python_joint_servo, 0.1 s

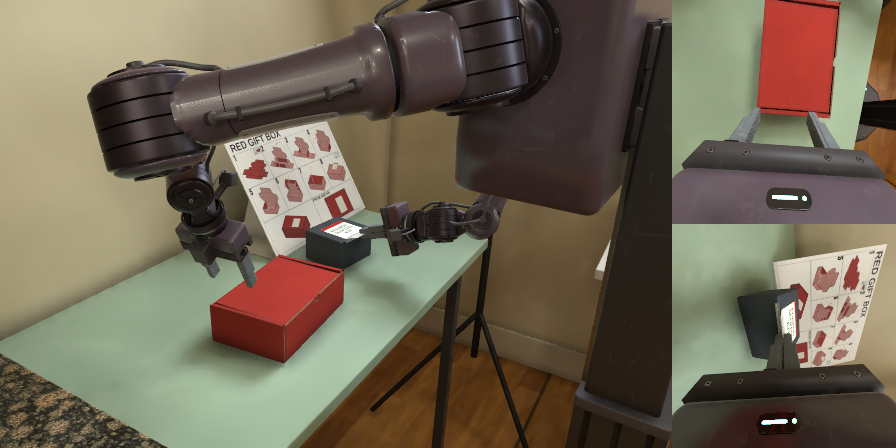R joints 40 54 -113 90 59 -34 -19, 505 -295 87, 93 -6 -36, 36 -3 93, 0. L joints 74 46 -97 91 -52 4 52, 508 129 155, 7 -41 -91, -99 -16 0, 67. Torso joints 848. Base. Camera -161 763 632, 53 -75 -39, -81 -58 1
right.servo_j([0.699, 0.943, -1.981, 1.572, 1.034, -0.595, -0.326])
right.gripper.move(0.000)
left.servo_j([1.295, 0.803, -1.685, 1.582, -0.916, 0.073, 0.903])
left.gripper.move(0.067)
torso.move(0.848)
base.move(0.000, 0.000, 0.000)

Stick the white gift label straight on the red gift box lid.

right.servo_j([0.708, 0.975, -1.980, 1.631, 1.032, -0.606, -0.351])
left.servo_j([1.296, 0.808, -1.684, 1.591, -0.916, 0.070, 0.905])
